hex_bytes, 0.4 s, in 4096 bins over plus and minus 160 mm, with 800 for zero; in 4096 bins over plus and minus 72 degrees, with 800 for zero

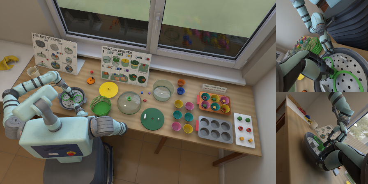R -450 1315 627, -22 91 36, -46 -42 78, 3, tips 14 33 104, 19 47 105, 4 49 104. L -505 1255 714, 0 100 0, -91 0 42, 20, tips 13 -23 104, 18 -57 105, 3 -55 105. Base. Camera 1354, 3 86 51, 100 -3 0

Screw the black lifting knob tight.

7FD802803800800800FFF8008008008008008008008008008007FB8048097F2D6AEF08008008008027F2805800800800800800800
